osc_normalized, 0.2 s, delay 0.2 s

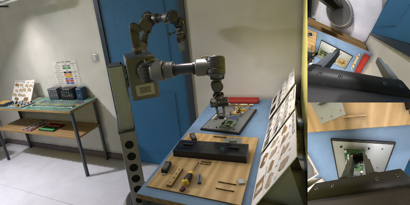R 505 -231 106, 7 0 -100, -88 47 -6, 27. L 431 290 509, 0 0 -100, 44 90 0, 110. Base. Camera -96 -1688 738, 11 95 -30, 98 -16 -15

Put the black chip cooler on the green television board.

[0.112, 0.057, -0.166, 0.017, -0.009, -0.104, 0.71, 0.000, 0.000, 0.000, 0.000, 0.000, 0.000, -1.00, 0.000, 0.000, 0.000]
